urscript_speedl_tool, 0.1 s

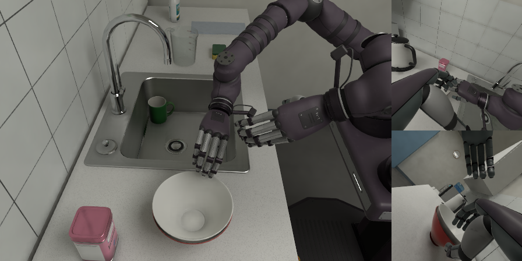R 41 592 506, -29 80 -53, -3 -56 -83, 42, tips 15 13 139, 21 70 140, 4 71 141, -12 71 136, -27 74 120. L 161 433 534, -35 63 69, 85 -10 52, 114, tips 15 24 137, 21 -109 141, 4 -109 141, -13 -110 136, -28 -111 118. Camera 870, 1 67 74, 100 -1 0

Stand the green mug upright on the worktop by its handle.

speedl(in_tool([-0.079, 0.013, -0.110, 0.01, -0.02, 0.03]), a=5) # right
rq_move(64) # right
set_thumb([0.000, -0.048, 0.001]) # right
set_index([-0.005, 0.050, 0.000]) # right
set_middle([0.000, 0.045, 0.001]) # right
set_ring([0.000, 0.051, 0.005]) # right
set_little([0.000, 0.052, 0.001]) # right
speedl(in_tool([0.000, 0.000, 0.000, 0.00, 0.00, 0.00]), a=5) # left
rq_move(0) # left
set_thumb([0.000, 0.000, 0.000]) # left
set_index([0.000, 0.000, 0.000]) # left
set_middle([0.000, 0.000, 0.000]) # left
set_ring([0.000, 0.000, 0.000]) # left
set_little([0.000, 0.000, 0.000]) # left
